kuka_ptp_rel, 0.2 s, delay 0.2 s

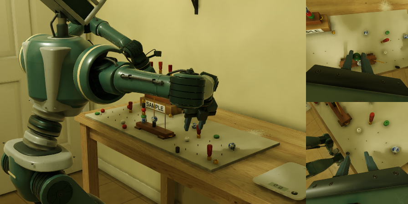R joints 113 86 -122 124 -77 56 -35, 375 -275 118, 20 46 -87, 92 -39 0, 42. L joints 115 24 -113 116 -105 59 76, 461 21 178, 47 -19 -86, -37 -93 0, 23. Torso joints 324. Base. Camera -619 -1265 590, 61 75 -26, 77 -63 -1

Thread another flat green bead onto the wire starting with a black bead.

R: PTP_REL {A1 -1.98, A2 -0.14, A3 -0.96, A4 -7.57, A5 4.30, A6 2.45, A7 -12.94}
L: PTP_REL {A1 1.23, A2 -0.44, A3 -0.03, A4 2.78, A5 0.20, A6 -0.20, A7 2.48}
L: GRIP(18.5)
